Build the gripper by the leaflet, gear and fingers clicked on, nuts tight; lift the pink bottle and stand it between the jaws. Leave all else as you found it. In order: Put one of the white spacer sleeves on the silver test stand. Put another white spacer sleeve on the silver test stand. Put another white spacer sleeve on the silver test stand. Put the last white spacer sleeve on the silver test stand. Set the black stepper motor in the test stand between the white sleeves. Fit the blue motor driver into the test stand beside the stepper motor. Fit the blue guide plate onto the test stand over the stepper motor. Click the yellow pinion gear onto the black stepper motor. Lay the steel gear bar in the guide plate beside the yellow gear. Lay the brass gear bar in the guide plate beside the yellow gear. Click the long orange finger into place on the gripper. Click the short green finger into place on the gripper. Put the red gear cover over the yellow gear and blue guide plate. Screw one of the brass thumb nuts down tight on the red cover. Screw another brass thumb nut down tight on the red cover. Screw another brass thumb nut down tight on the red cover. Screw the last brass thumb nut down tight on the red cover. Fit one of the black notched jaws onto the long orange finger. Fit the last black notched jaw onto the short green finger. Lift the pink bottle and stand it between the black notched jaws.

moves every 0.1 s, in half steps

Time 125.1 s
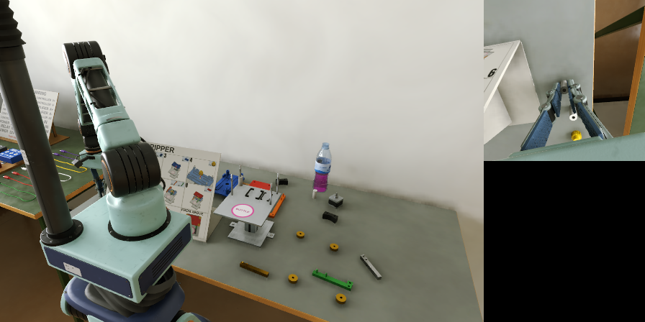C528 R363679523500600500402500522015e394542474

hold
hold
R500478500
R500452500
R500420500
R500398500
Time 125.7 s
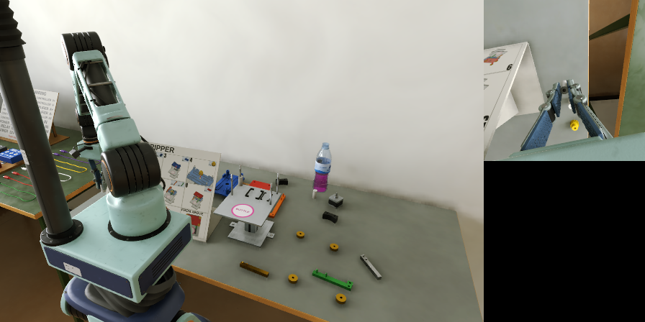C528 R363666523499600501402499522014e396536470

R500386500
R500380500
R500376500
R500376500
R501376502
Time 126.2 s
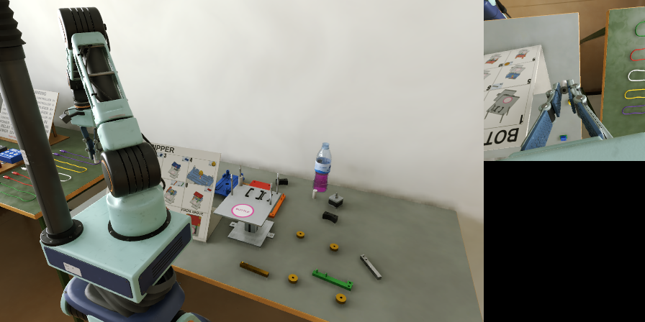C528 R363633523499600501403499522014e404521458

R504380502
R524388505e523470466
R547402508
R581432510
R609464518
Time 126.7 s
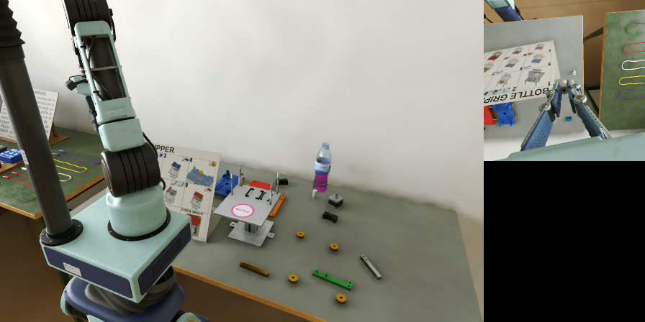C528 R376608525499600500403499522014e413513449

R622488518
R622498518
R621504517
R621508517
R622510518
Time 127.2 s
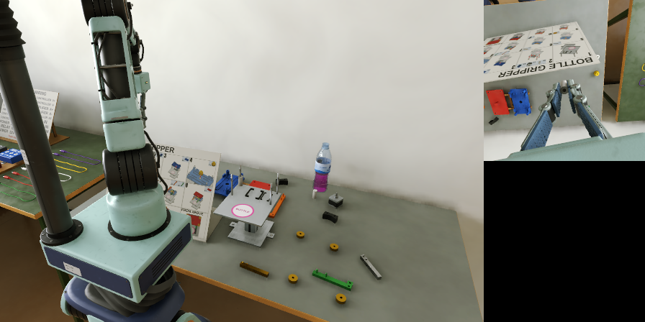C528 R410608529499600500403499522014e424509448

R622510518
R623510513
R621510507
R622508498
R622508491
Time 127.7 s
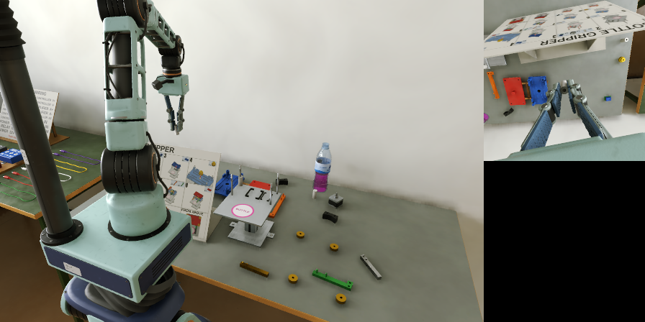C528 R443611531499600499403500522014e433509450

R621510479
R618510469
R616510459
R611508452502502499500
R607508443
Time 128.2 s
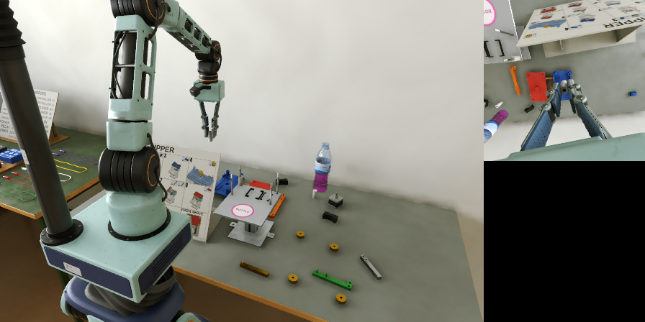C528 R472613522499600500403499523014e442508447

R605508434
R600510430
R599510429
R601508427e520500490
R599508429
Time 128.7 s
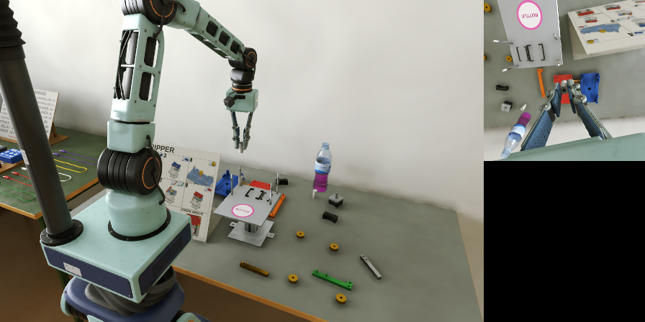C528 R502616501499600500403499523014e450507442

R597510430
R599510429
R596508431
R588508437
R560516454
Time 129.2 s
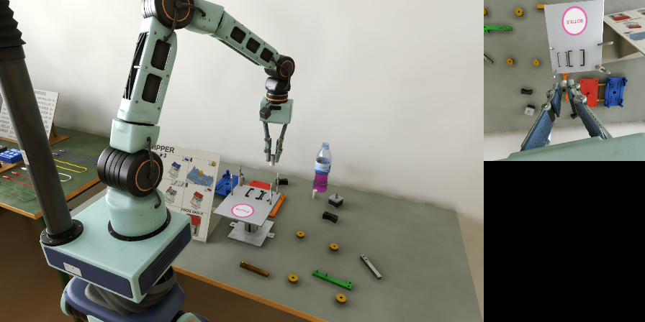C528 R527618483499600500403499523014e459509442

R536520474
R515514489
hold
hold
hold
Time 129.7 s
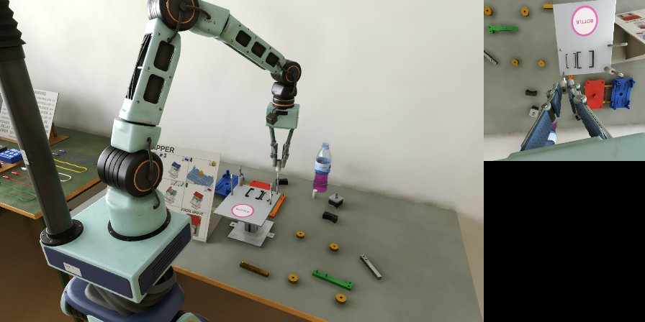C528 R530621481500600500403500523014e462510443

R500502500
R500504500
R499508498
R500510497
R500510497
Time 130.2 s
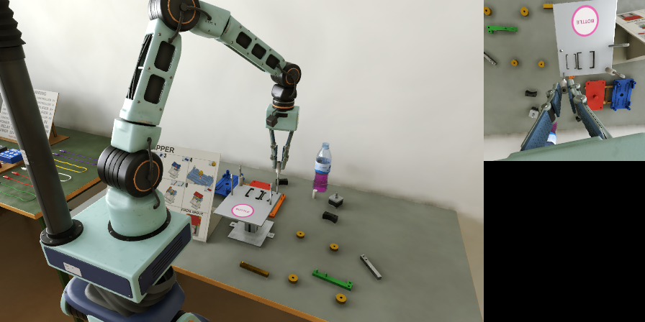C528 R530623480500600500403500523014e462511443

R500510497
R499512498
R499512498
R500510500
R500506500
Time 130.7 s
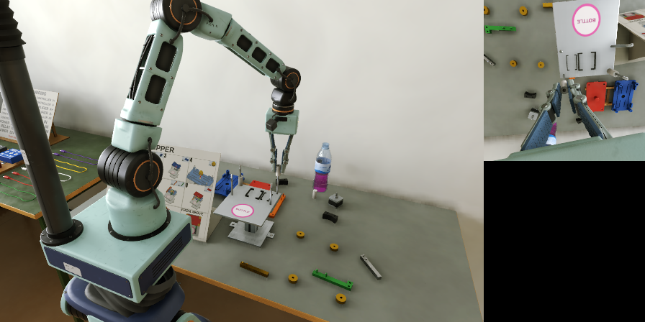C528 R530625480500600500403500523014e463511444

hold
hold
hold
R500514500
R500530500
R500546500
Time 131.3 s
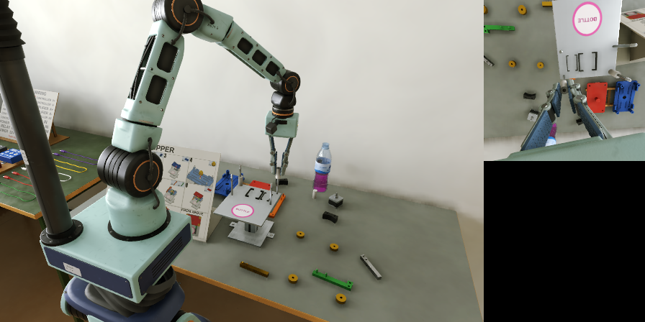C528 R530629480500600499403500523014e464512445

R500554500
R500558500
R500554500
R500540500
R500526500
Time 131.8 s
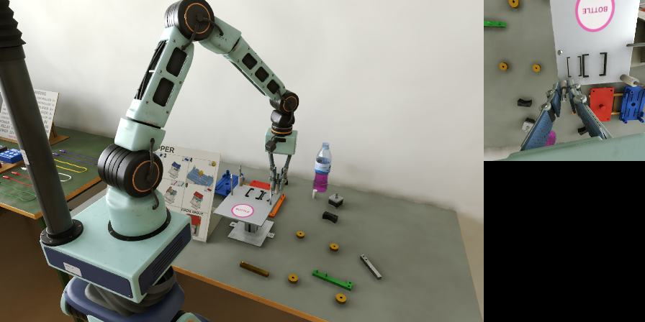C528 R530643480500600499403500523014e469517450

R500512500
hold
hold
R500504500500500500511
hold
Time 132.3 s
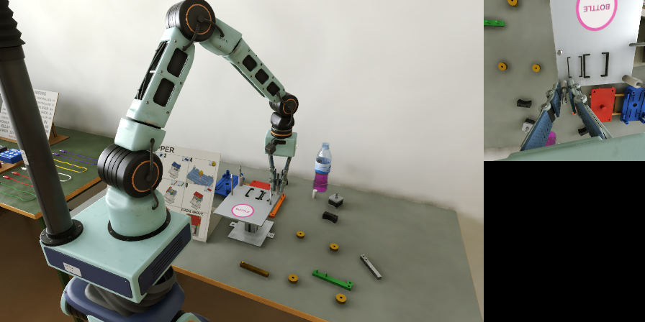C528 R530644480500600500403500523015e470517451

hold
hold
hold
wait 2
R500476500
R500452500
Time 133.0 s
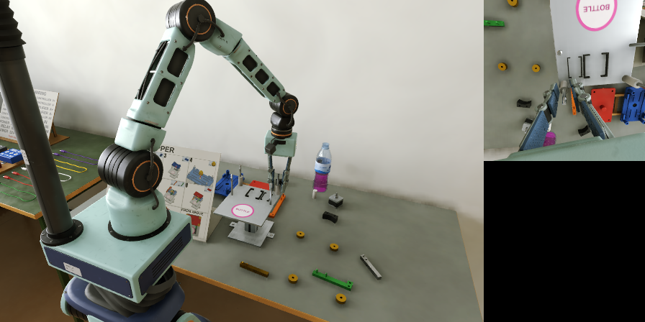C528 R530642480500600500403500523026e469516450

R500422500
R494406505
R470408527
R441428552498500501510
R423458571
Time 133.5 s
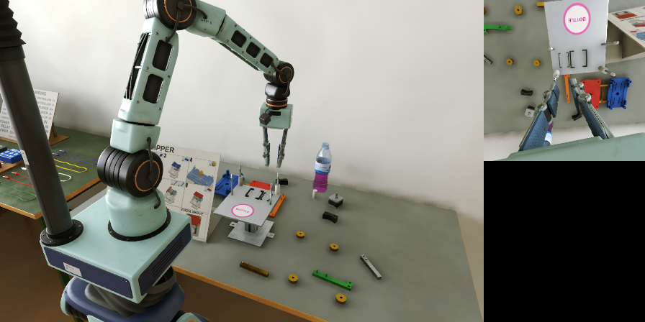C528 R524620486500600500403500523028e459509442

R413482578
R408500581e464500519
R406508582e467504526
R408512581
R410512580
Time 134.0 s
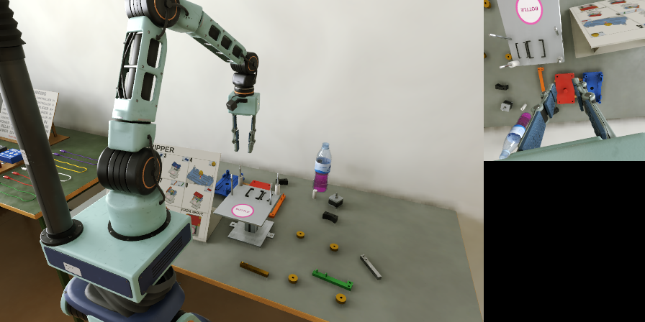C528 R499620508500600499403501523036e450509447

R408512581
R407514579
R402514576
R401516569
R397518562
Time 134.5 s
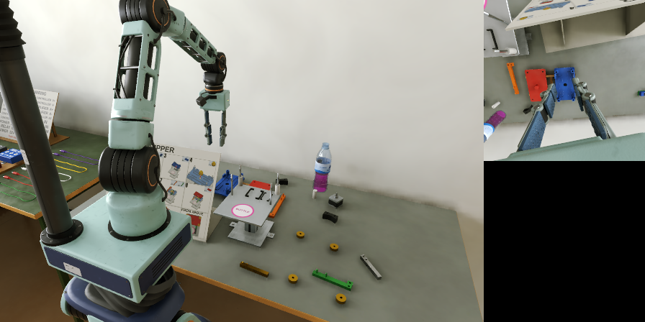C528 R473623528500600499403500523036e443513457

R392520556
R387520545
R385520536
R383522525
R382524518e449514515
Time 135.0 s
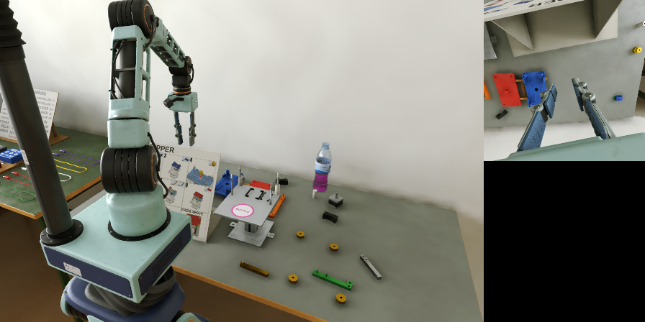C528 R446628539500600500403500523036e432517463

R381526509
R380526501500498500500
R380526495
R380526495
R379528496
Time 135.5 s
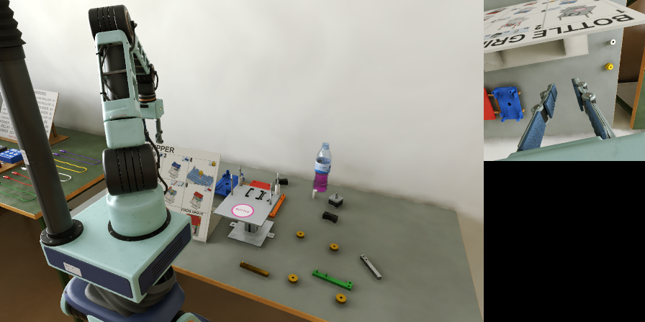C528 R410636540501600499403501522036e418521465

R382528497
R382534494
R385540494
R392554497
R402566497
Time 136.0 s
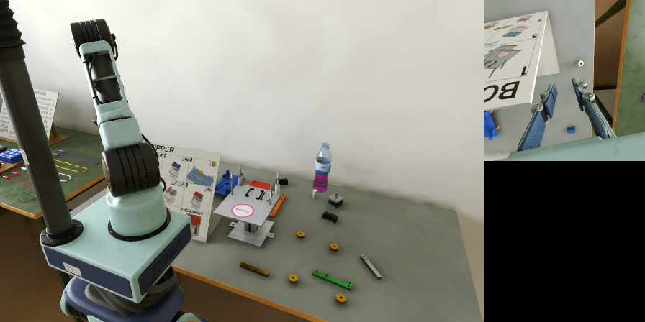C528 R379647539501600500403501522036e403530469

R423582496
R447590499
R476578500
R493558500
R500528500
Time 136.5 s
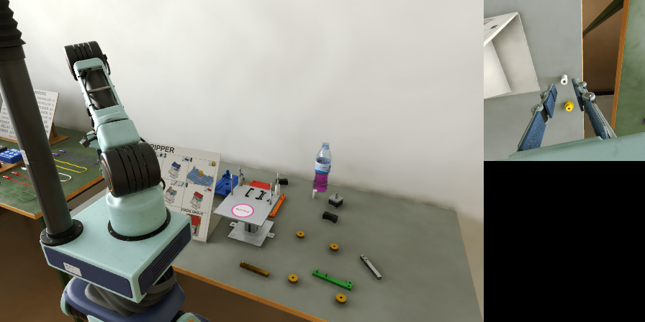C528 R366666539501600499403501522036e394544475

hold
R500500500
hold
R500502500
R502512499
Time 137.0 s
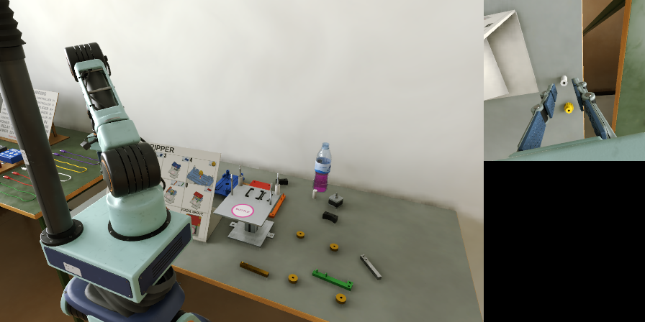C528 R366668539500600500402500522036e394544476

R503524500
R501536502
R498540501
R500536500
R500524500
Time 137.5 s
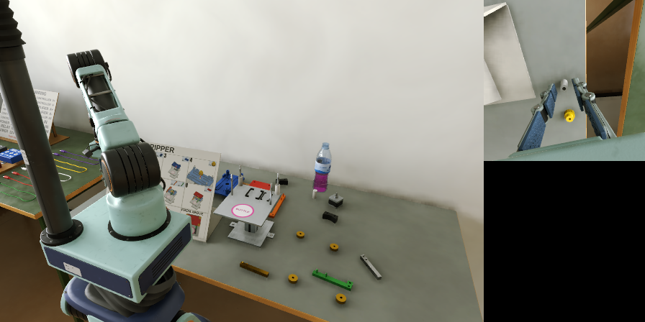C528 R366676539500600500402500522036e393549478

hold
R500502500
hold
R500500500500500500471
R500500500
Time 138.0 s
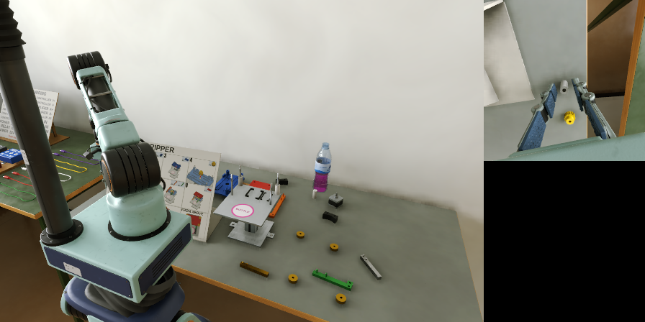C528 R366679539500600500402500522035e393550479

hold
hold
hold
hold
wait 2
R500478500
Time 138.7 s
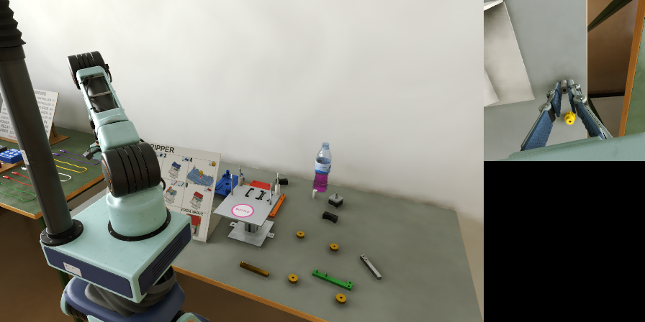C528 R366679539500600500402500522014e393550479

R500452500
R500422500
R500402500e508446467
R500388500
R500382500
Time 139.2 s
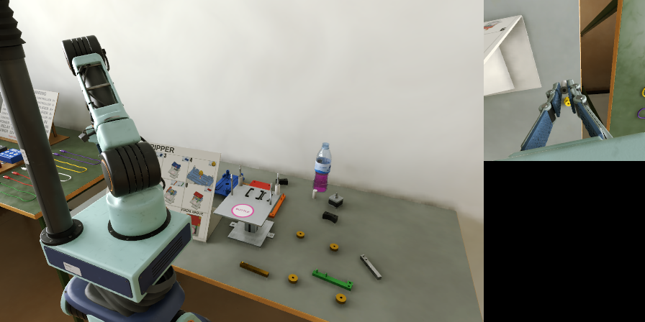C528 R366657539500600500402500522014e396538472

R501378502
R500378500
R502380499
R512384499
R545404497
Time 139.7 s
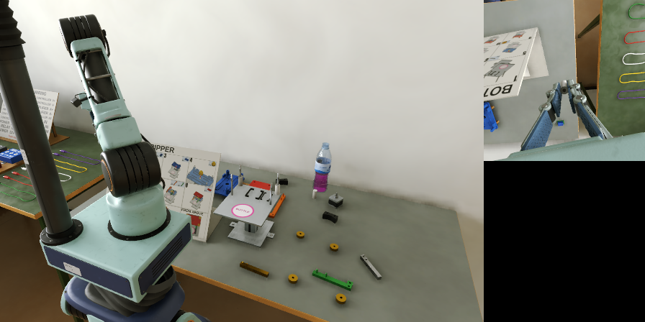C528 R367624539500600501403500522014e402525463

R581430496
R608456496
R617476495
R619492493
R619498493
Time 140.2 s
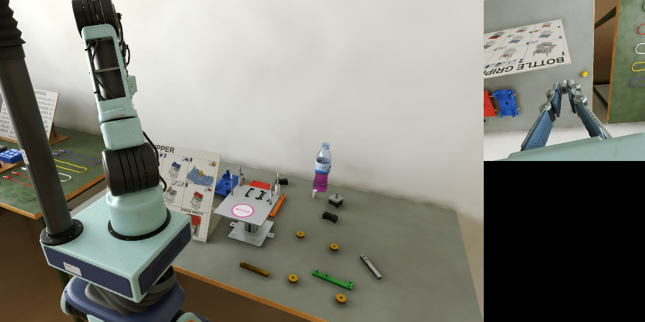C528 R392613537500600500403499522014e416515456

R621500494
R621500494
R620502492e532490489
R619502491
R618502486
